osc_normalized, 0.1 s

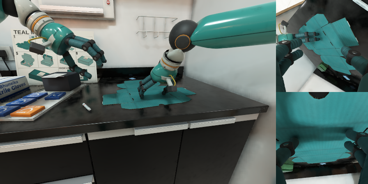R 622 -94 21, 53 19 -83, -25 97 6, 85, tips 0 -52 146, 12 50 146, -12 50 147. L 564 116 131, 10 -69 -71, 48 66 -57, 70, tips 0 44 144, 12 -43 145, -12 -43 145. Base. Head -3 20. Camera 200 -5 181, 94 -5 -34, -6 -100 0

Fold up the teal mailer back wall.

[0.000, 0.002, 0.000, 0.000, 0.000, 0.000, -0.36, 0.000, 0.000, 0.000, 0.000, 0.000, 0.000, 0.000, 0.000, 0.000, 0.000, 0.000, 0.000, 0.000, 0.000, 0.000, -0.11, 0.000, 0.000, 0.000, 0.000, 0.000, 0.000, 0.000, 0.000, 0.000, 0.000, 0.000, 0.000, 0.000, 0.000]
